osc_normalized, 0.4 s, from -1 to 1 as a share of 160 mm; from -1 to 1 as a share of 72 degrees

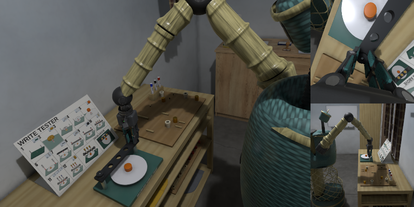R 698 22 123, 1 0 -100, 96 28 1, 25. Base. Camera 105 595 794, 51 -68 -53, -84 -52 -13

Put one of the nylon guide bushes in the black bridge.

[-0.002, 0.002, 0.006, 0.000, 0.000, 0.000, 0.14, 0.000, 0.000, 0.000]
